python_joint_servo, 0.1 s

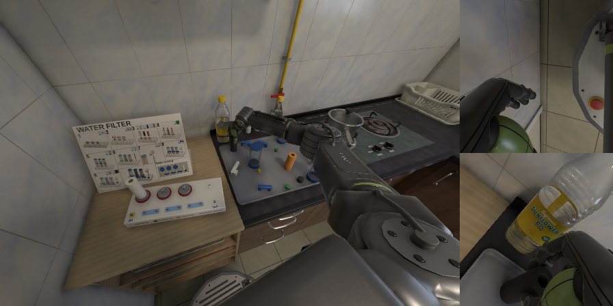R joints 73 40 -82 60 58 -49 37, 670 -323 909, 0 -1 -100, 99 -12 0, 30, tips 15 24 124, 23 68 125, 6 70 125, -10 40 66, -21 39 59. L joints 23 28 -122 58 58 -36 103, 28 257 487, -76 -24 -61, -39 -59 71, 96, tips 15 12 123, 21 -106 124, 4 -106 125, -13 -107 122, -28 -104 102. Torso joints 472. Base. Head -25 45. Camera 97 -35 1443, 64 -30 -71, -42 -91 0
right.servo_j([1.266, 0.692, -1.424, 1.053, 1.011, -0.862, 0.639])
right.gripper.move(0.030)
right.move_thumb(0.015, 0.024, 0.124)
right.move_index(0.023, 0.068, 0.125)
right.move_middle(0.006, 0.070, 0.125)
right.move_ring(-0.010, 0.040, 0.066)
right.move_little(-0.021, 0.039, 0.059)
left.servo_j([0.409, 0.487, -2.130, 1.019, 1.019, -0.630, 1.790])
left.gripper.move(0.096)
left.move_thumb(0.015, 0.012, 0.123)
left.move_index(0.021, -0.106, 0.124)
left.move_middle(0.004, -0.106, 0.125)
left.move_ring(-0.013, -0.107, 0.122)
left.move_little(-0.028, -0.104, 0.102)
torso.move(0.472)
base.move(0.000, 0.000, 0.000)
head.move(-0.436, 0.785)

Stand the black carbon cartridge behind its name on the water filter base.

right.gripper.move(0.014)
right.move_thumb(0.017, 0.041, 0.119)
right.move_index(0.022, 0.061, 0.123)
right.move_middle(0.006, 0.061, 0.122)
right.move_ring(-0.010, 0.040, 0.063)
right.move_little(-0.020, 0.039, 0.056)
head.move(-0.434, 0.785)
